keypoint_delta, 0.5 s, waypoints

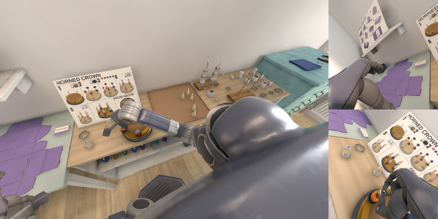R -233 528 304, -3 100 2, -81 -4 58, 8, tips 18 31 106, 19 62 108, 6 44 64, -10 42 58, -22 41 52. L -484 433 22, -46 82 33, 67 57 -49, 96, tips 15 12 123, 21 -106 124, 4 -106 125, -13 -107 122, -28 -104 102. Base. Head -37 52. Camera 635, 0 78 62, 100 0 0

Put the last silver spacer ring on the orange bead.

R500507500497501502504501497t500502498i500496498m500500500r500500500l501499501 L500500500 B500500500
